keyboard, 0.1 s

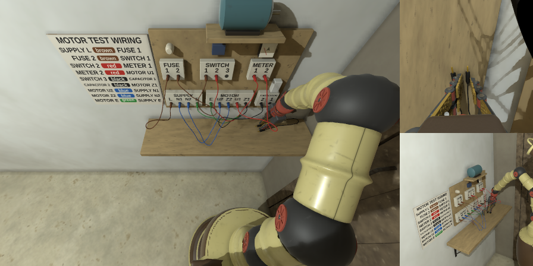R 368 718 582, -6 96 29, -21 -30 93, 19. Base. Camera 743, 0 81 59, 100 0 0

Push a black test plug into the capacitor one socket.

> x19
